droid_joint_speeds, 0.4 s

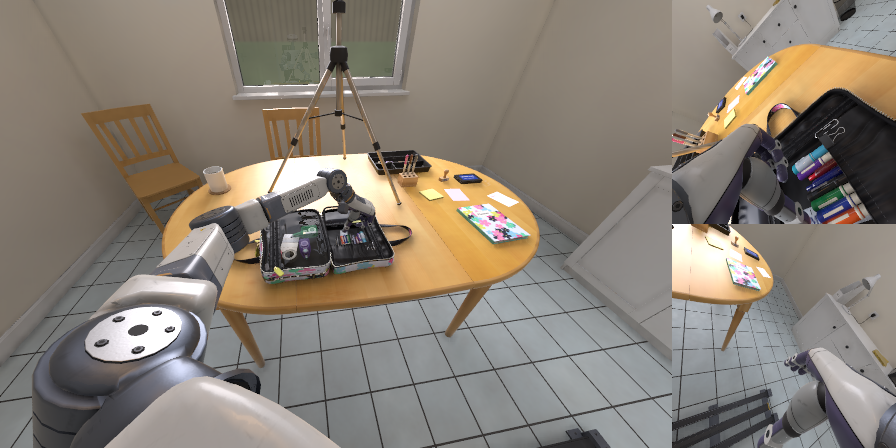R joints 25 89 -13 120 76 -69 32, 477 -408 946, 0 0 -100, 100 0 0, 96, tips 15 -12 123, 21 106 124, 4 106 125, -13 107 122, -28 104 102. L joints 60 50 -55 73 85 -60 -35, 658 324 791, 5 5 -100, -69 72 0, 35, tips 15 13 123, 19 -31 96, 6 -43 74, -10 -39 67, -21 -39 59. Torso joints 579. Base. Head 36 39. Camera 119 50 1301, 63 45 -63, 58 -81 0

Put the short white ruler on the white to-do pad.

[0.00, 0.00, 0.00, 0.00, 0.00, 0.00, 0.00, 0.00, 0.000, 0.000, 0.000, 0.000, 0.000, 0.000, 0.000, 0.000, 0.000, 0.000, 0.000, 0.000, 0.000, 0.000, 0.000, -0.01, 0.02, 0.01, 0.02, 0.01, 0.00, 0.00, 0.67, -0.001, -0.034, 0.002, 0.002, -0.047, 0.021, 0.000, 0.000, 0.000, 0.000, -0.002, -0.002, 0.000, 0.000, 0.000, 0.000, 0.000, 0.000, 0.000, 0.00, 0.00]
